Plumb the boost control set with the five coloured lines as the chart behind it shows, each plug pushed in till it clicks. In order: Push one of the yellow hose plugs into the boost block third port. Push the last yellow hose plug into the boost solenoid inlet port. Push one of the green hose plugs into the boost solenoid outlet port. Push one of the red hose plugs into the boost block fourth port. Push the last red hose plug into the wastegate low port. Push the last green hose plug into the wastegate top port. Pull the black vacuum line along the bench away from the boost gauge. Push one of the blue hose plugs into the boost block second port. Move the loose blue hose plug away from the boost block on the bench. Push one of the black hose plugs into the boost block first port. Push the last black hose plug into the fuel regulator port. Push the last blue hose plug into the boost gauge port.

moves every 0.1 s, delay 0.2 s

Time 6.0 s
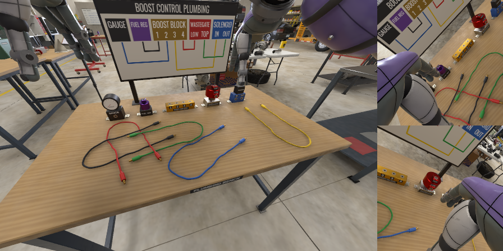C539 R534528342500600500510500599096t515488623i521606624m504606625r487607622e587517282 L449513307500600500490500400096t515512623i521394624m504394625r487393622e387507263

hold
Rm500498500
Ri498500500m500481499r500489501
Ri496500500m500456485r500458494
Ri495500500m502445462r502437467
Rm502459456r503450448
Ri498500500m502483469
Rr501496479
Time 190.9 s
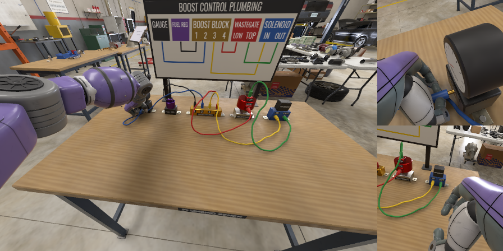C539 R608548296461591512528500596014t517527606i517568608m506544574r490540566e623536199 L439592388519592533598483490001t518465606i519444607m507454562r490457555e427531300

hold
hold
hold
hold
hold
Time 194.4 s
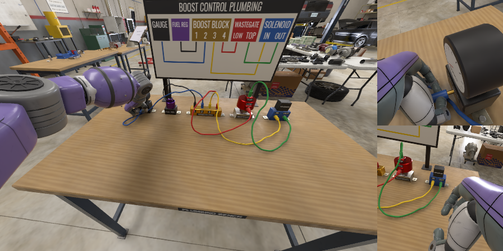C539 R608548296461591512528500596014t517527606i517568608m506544574r490540566e623536199 L439592388519592533598483490001t519465606i519444608m507454562r490457555e427530300

Lt499485491i503516490
Lt500483489i504518488
L500500500499500500500t501480487i505520485
L501499500498500500500t501478485i505522483
L502499501497500500500t500481487i504519486
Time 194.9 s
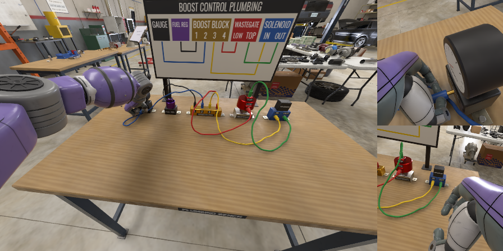C539 R608548296461591512528500596014t517527606i517568608m506544574r490540566e623536199 L439592388519592533598483490001t519465606i518444608m507454562r490457555e427530300

L502499503t499485491i503516490m500500499r500499499
L502500505r500499500
L503500507500500501500t500483489i504518487
L504499507t501480486i504521484m500500501r500500501
L503499507500500500500t503479486i505522483
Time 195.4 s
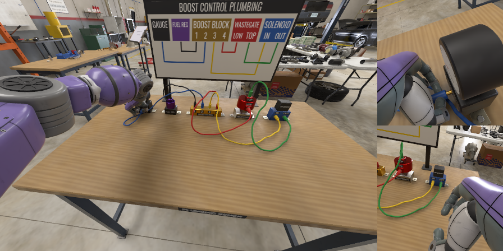C539 R608548296461591512528500596014t517527606i517568608m506544574r490540566e623536199 L440592389519593530598483491001t517465606i519443608m507454561r490456555e431531302

L503500508
L503500509
L503500510
hold
hold
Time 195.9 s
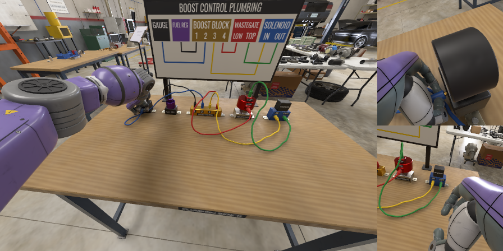C539 R608548296461591512528500596014t517527606i517568608m506544574r490540566e623536199 L440591392519593530598483492001t516465605i518443608m507454563r490456556e436533303

hold
L502500502t502489494i502512493
L501500500t500500499i500501500
L501500500t500501500i499500500
Lt499502500i496499499
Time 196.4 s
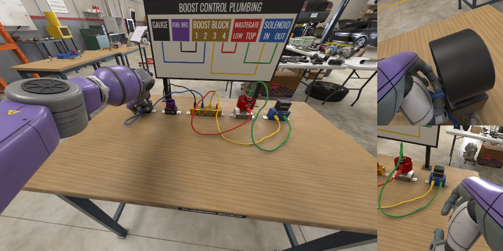C539 R608548296461591512528500596014t517527606i517568608m506544574r490540566e623536199 L440591391519593531598483492001t517465605i523442609m507454563r490456556e434533303

L500500500t500503500i499499499
L500498499t499503500i499499499
L499495498t500508501i498491499m500501504r500502504
L498491497t501506501i498490499m500501506r500501505
L497485494i499493500m500500506r500501505
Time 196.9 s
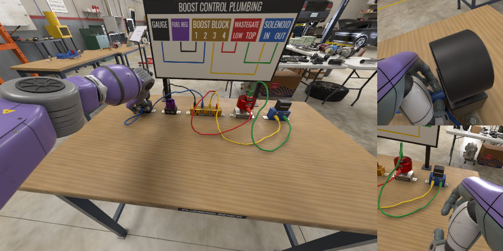C539 R608548296461591512528500596014t517527606i517568608m506544574r490540566e623536199 L440590391519593530598483491009t516470606i518438608m507455563r490457557e433532302

L496480489i500499500m500500506r500501505e482482494
L495476479m500501505r500501504
L494474468i500502500m500501504r500502504
L494473457i500501500
L494471450e457479473
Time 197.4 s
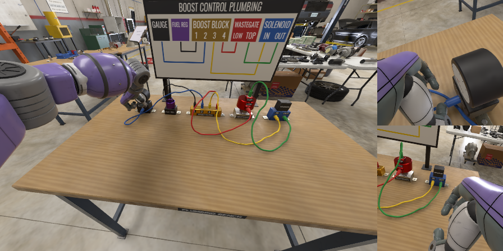C539 R608548296461591512528500596014t517527606i517568608m506544574r490540566e623536199 L438579382519593531598483491015t517474606i517432608m507456573r490459565e420523297

L494471447e461480471
L494471446
L494471446
L494471446
L494473451e478491473
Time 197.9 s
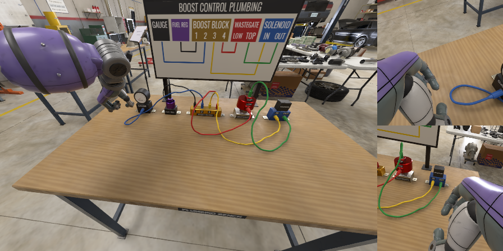C539 R608548296461591512528500596014t517527606i517568608m506544574r490540566e623536199 L434564354519593532598483491015t517474606i517432608m507456574r490460566e399514282

L495476456
L496482467
L497489479
L499495490
hold
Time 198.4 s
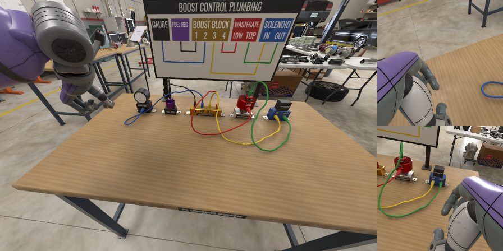C539 R608548296461591512528500596014t517527606i517568608m506544574r490540566e623536199 L432552333519593531598483491015t517474606i517432608m507456574r490460566e390512270

hold
hold
hold
hold
hold
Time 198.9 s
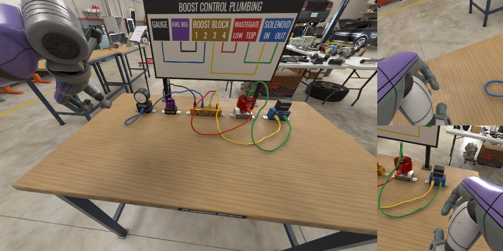C539 R608548296461591512528500596014t517527606i517568608m506544574r490540566e623536199 L432552333519593530598483491015t517474606i517432608m507456574r490460566e390512270

hold
hold
hold
hold
hold
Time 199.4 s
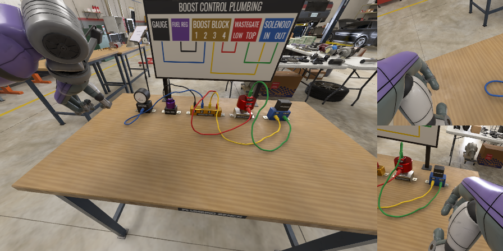C539 R608548296461591512528500596014t517527606i517568608m506544574r490540566e623536199 L432552333519593530598483491015t517474606i517432608m507456574r490460566e390512270

done
